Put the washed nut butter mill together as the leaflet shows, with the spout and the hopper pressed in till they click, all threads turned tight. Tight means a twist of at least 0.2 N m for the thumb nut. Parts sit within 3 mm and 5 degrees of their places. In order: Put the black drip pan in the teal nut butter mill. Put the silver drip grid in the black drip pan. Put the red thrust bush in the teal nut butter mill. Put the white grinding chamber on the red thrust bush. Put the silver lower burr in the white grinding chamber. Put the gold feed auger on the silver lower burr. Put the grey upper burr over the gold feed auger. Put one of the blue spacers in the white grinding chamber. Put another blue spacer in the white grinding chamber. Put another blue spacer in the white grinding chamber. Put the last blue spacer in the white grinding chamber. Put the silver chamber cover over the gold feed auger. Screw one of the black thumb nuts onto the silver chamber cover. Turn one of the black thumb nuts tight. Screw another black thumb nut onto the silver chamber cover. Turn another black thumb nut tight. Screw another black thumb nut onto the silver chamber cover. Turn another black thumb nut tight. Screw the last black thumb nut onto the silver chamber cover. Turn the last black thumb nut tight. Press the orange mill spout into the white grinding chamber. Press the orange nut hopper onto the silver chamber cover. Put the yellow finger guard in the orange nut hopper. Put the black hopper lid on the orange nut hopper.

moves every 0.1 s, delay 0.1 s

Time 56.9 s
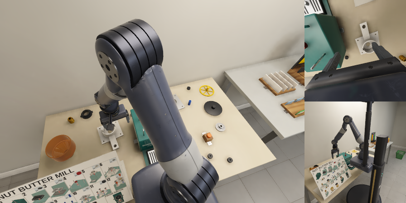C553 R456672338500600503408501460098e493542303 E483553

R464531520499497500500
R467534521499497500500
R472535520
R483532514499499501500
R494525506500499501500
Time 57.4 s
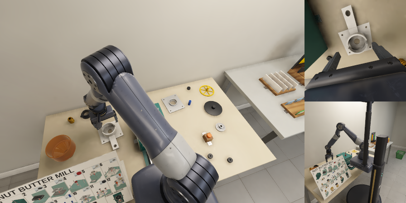C553 R438691348501600500410501456098e476562315 E483553

R500514502
hold
hold
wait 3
R502498499
hold
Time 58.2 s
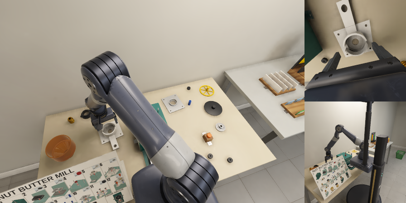C553 R437696349500600500411500455098e473567318 E483553

hold
hold
R501509498
R501518497
R500521498500499501500
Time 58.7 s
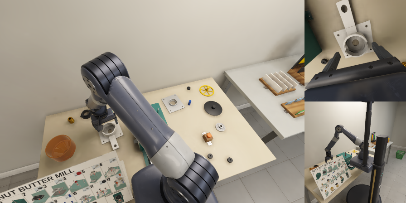C553 R437699348500600500411500455098e472568318 E483553

R500519499
R501514500
R502508500
R501504500
R501502499
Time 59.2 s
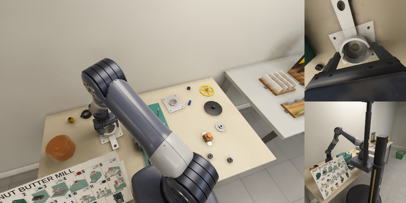C553 R437707348500600500411500455098e470575321 E483553

hold
hold
R501499500500500500478
hold
hold
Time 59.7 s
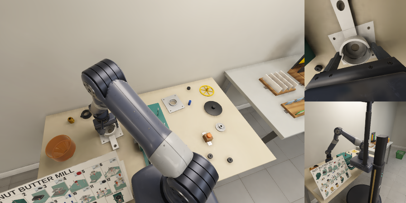C553 R437707348500600500411500455088e469575321 E483553

hold
hold
hold
R501499499500500500493
R501499499500500500504
hold
R501499500
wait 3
R501488499
R501476499
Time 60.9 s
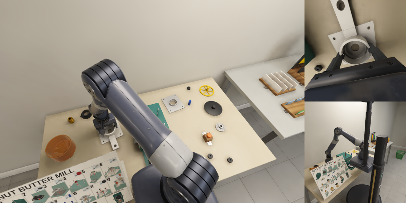C553 R437707348500600500411500455080e469575321 E483553

R502462500
R502452500
R501447500
R501447499
R503448499
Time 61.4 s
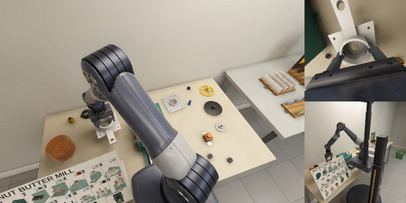C553 R437684348499600500411500454080e476561315 E483553

R506448499
R513448499500501500500
R520452499500502500500
R528458498500502500500
R536464497500502499500
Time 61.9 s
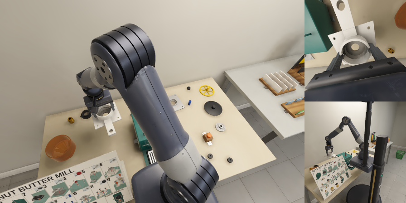C553 R443657348499600500410499456080e489545305 E483553

R544472497500503499500
R548479497500503500500
R551487496500503500500
R552492496500503500500
R553495496500503499500
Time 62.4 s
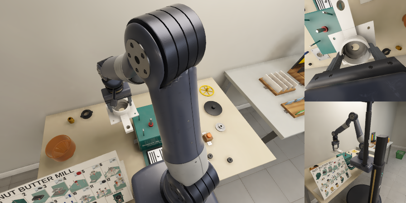C553 R468645346499600500408500461080e507533296 E483553

R552497497500503499500
R553499497500503500500
R552499496500503500500
R553501496500504499500
R551503497500504499500
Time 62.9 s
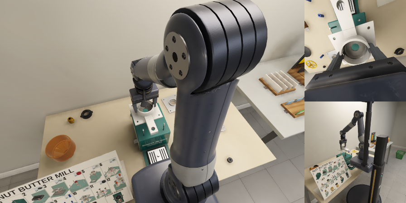C553 R496644345499600501406499466080e520528288 E483553

R542508498
R530510498500501500500
R516508499
hold
hold
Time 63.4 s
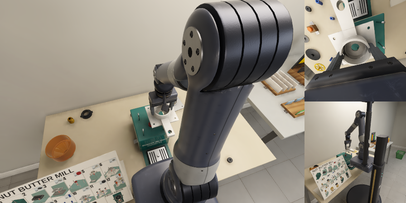C553 R512648344499600501405500469080e526528287 E483553

hold
hold
R501499500
R494499498
R481498494
R473499492
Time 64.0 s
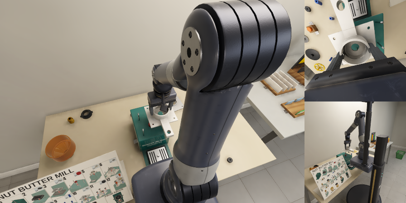C553 R510648343500600501405500469080e525528287 E483553

R473502492499500500500
R480506495
R491510497
R498512499
R500511499
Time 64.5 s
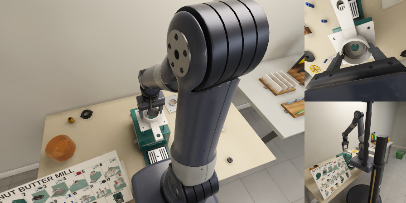C553 R500652340500600500405500469080e521529289 E483553

R500508500
hold
hold
hold
R501504499
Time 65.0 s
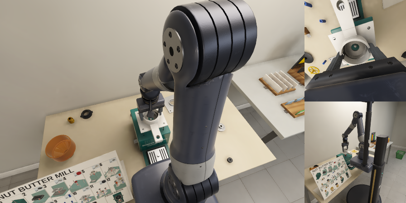C553 R500655340500600500405500469080e520530292 E483553

R501508499
R501506499
hold
hold
R501506500
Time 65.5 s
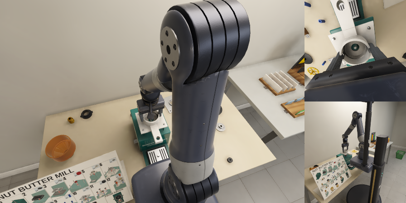C553 R500657340500600500405500469080e519530294 E483553

R501514500
R500517500
R500516499
R500516499
R501516500
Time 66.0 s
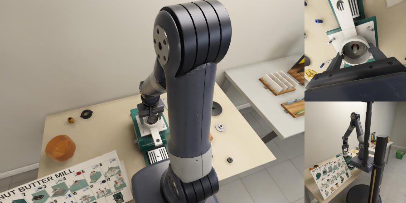C553 R500665340500600500405500469080e517533300 E483553

R501512500
R500507500
R500503499
hold
hold
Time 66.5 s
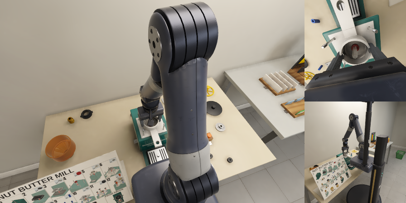C553 R500670340500600500405500470080e514536306 E483553

R500499500
hold
hold
hold
R501500500500500500510
R501500500500500500509
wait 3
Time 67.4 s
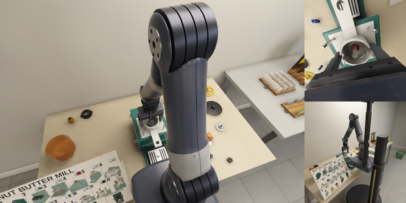C553 R500670340500600500405500470089e514536306 E483553

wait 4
R500500499
hold
hold
R501489500
R502477500
R506469500
R513468501
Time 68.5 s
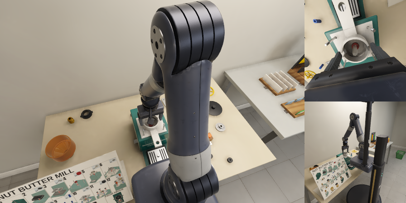C553 R500665340500600500405500470089e516533302 E483553

R530480504
R545494506500500500460
R552505506499500500460
R551510506499500499460
R550514506500500499463
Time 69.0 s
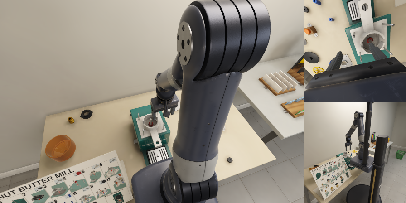C553 R517657343499600500405499469077e526530295 E483553

R549516506
R550518506
R550519506
R549519507
R548519506
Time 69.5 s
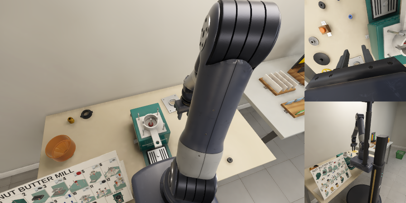C553 R544666347500600500405500470040e537534305 E483553

R549520506
R550521506
R549521507500499500500
R548521507
R547521506
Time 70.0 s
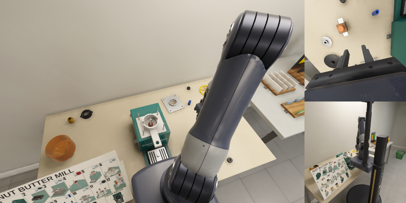C553 R570677350499600500405499469040e554543315 E483553

R547521505
R547523506
R546525506
R542526505
R539529505
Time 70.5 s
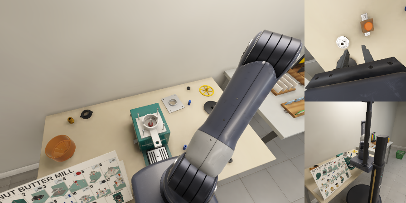C553 R596689354499600500405499469040e572557321 E483553

R525528503
R511524501
R502513500
hold
hold
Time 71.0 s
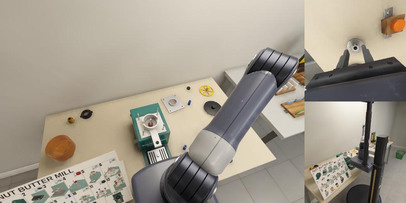C553 R608702356500600500405500469040e582569325 E483553

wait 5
R499499500
hold
hold
R499500499
R499501501500497500500
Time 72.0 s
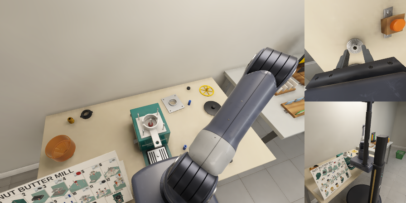C553 R607702356500600500405500469040e581569325 E483553

R500503503500492500500
R500509504500491500500
R500517502500495500500
R500519501500498500500
R499514500
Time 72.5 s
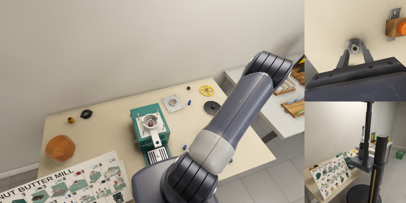C553 R608708357500600500409500459040e582573327 E483553

R499507500
R500503499
hold
hold
R499499500500500500477
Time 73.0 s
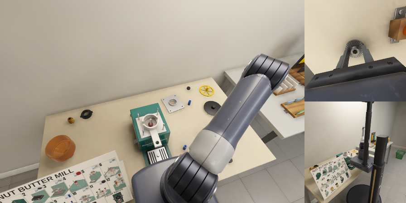C553 R608711357500600500409500459040e584576329 E483553

hold
hold
hold
hold
hold
R498484499
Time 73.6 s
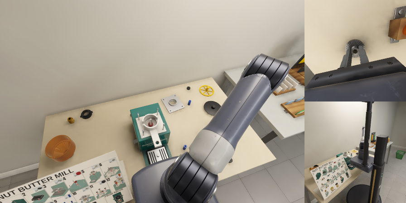C553 R607711357500600500409500459024e584576329 E483553

R495468499500500500490
R486459498
R476457496500501500500
R468459495
R464462494500501500500
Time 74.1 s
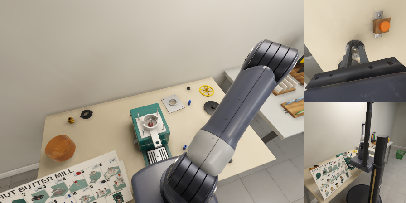C553 R600693356500600500408500460024e576563324 E483553

R460467493
R457470493500502501500
R456472494
R456473493
R455475493500501500500
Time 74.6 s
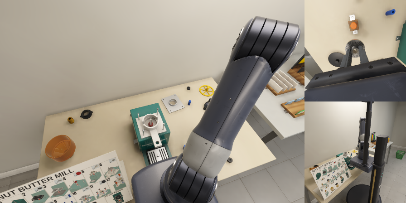C553 R577676353500600500408500462024e559546316 E483553

R454476493500502500500
R453478493499502501500
R453478493500502501500
R454478493
R453478493500501500500
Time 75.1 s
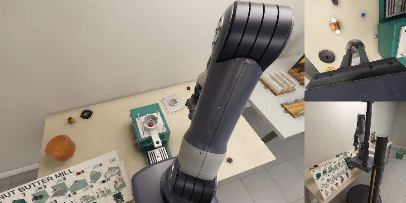C553 R552663348500600500406500465024e542535306 E483553

R452479493500502500500
R453480493500502501500
R452480494
R452481494500501501500
R450483493500502501500
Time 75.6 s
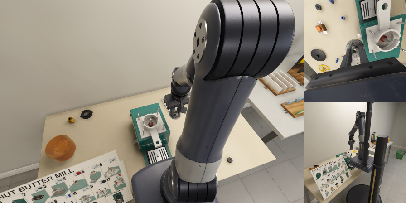C553 R526652344500600500406500467024e530529292 E483553

R450487493500502501500
R451495494
R454503495500501501500
R469514497
R487520499500501501500
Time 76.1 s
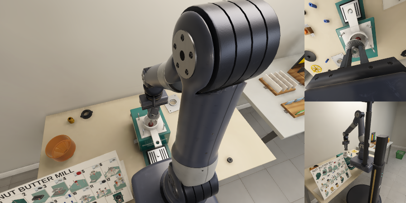C553 R501650340499600500405499469024e523528288 E483553

R498514500
R500504500
hold
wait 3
R502500501
hold
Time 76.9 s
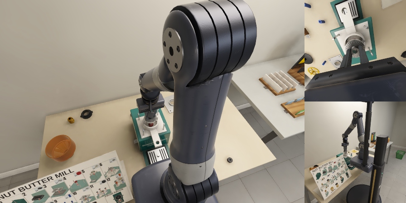C553 R499655340499600500405499470024e520530293 E483553

hold
hold
R501504500
R501510500499499500500
R500511499
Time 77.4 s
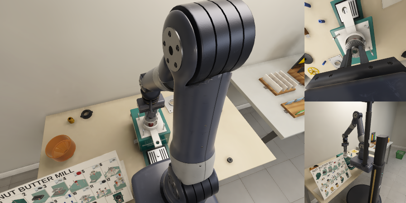C553 R500656341499600500405499470024e520530294 E483553

R500510500
R501513499
R500517500
R500518500
R500517500
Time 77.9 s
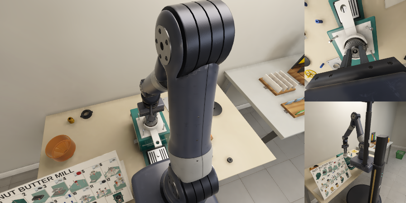C553 R500664340499600499405499469024e517533301 E483553

R500514500
R500510500
hold
R500500500
hold
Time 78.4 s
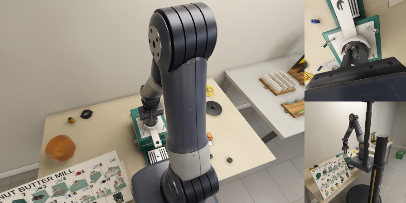C553 R500670340499600499405499469024e514536307 E483553

hold
R500499500
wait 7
R500500500500500500510
R500500500500500500508
hold
hold
hold
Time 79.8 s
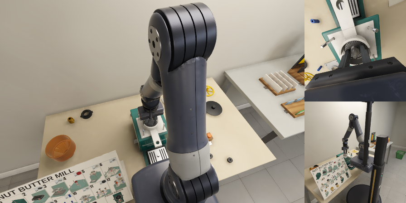C553 R500670341499600499405499469032e514536307 E483553

R501499499
hold
hold
R501498500
R501490500
R500480500
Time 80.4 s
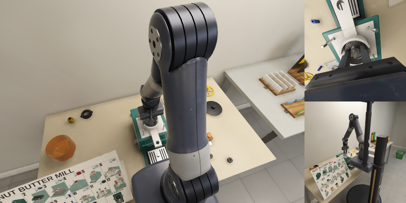C553 R500670340499600499405499469032e515536306 E483553

R500473500
R499471501
R491473509500502500500
R481478520501503500500
R471488529501504500500
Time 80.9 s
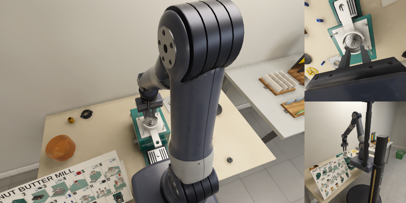C553 R497656344499600499404499471032e518531296 E483553

R466500533501505500516
R465507535502505500500
R465509535502505501500
R466510534502505501500
R466511534502505501500
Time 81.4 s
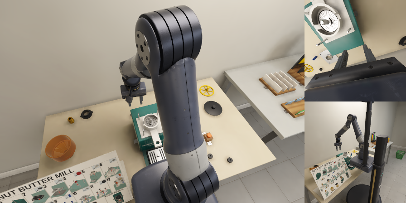C553 R478657361499600502402499480048e509537307 E483553

R465512535503506500500
R466513534502505500500
R467514533502505501500
R468516532502505501500
R475518525502504500500
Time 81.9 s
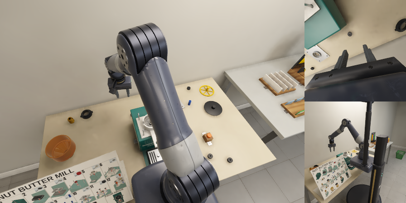C553 R459664380499600505401500490048e497551321 E483553

R483517517502503500500
R492510508
hold
hold
hold
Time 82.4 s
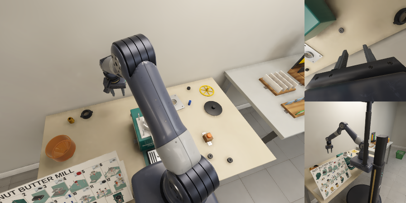C553 R452670386500600507400500493048e490561327 E483553

hold
hold
R502499499
R502498498
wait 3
B496500500
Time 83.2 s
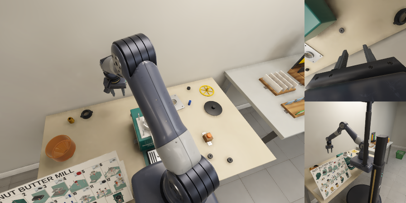C553 R453670386500600507400500493048e491560327 E483553

B483500500
B467500500
B457500500
B457500500
B466500500
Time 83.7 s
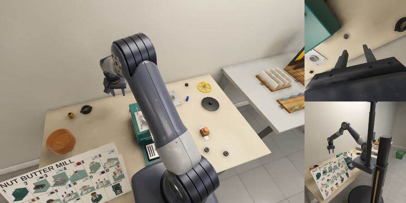C553 R453670386500600507400500493048e491560326 E483553

B482500500
B496504500
B502513500
B502526500
B501539500
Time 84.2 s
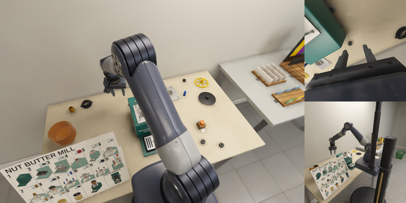C553 R452670386499600507400500493048e490560326 E483553

B501548500
B501555500
B501559500
B501564500
B502563500
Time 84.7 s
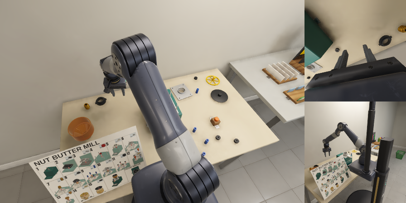C553 R452670386499600507400500493048e490560327 E483553

B502561500
B501556500
B501549500
B501539500
B501529500
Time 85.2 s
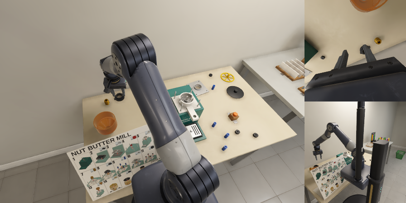C553 R453670386500600507400500493048e491560327 E483553

B500516500
hold
hold
hold
hold
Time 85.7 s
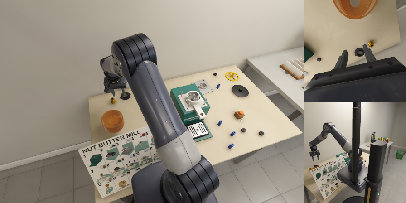C553 R453670386500600507400500493048e491560327 E483553

hold
hold
hold
R493503507500501500500
R485508515501503500500
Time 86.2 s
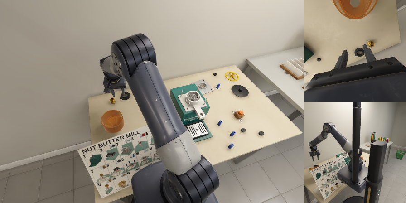C553 R452670387500600507400500493048e491560327 E483553

R480518521501504500500
R478525524502504500500
R476530525502504500500
R476530524502504500500
R479531522501503500500
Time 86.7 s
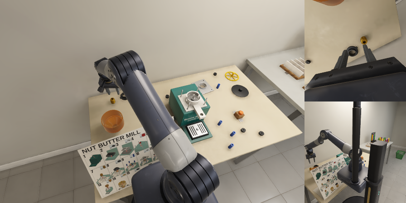C553 R440682399501600509400501500048e483577334 E483553

R482531519501503501500
R489527512
R496521505
R500510501501500500500
hold
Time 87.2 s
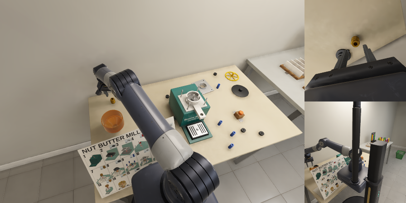C553 R433697406501600509400500504048e478600339 E483553

R501499499
hold
R501500499500501501500
R500505498500505501500
R499511497500509500500
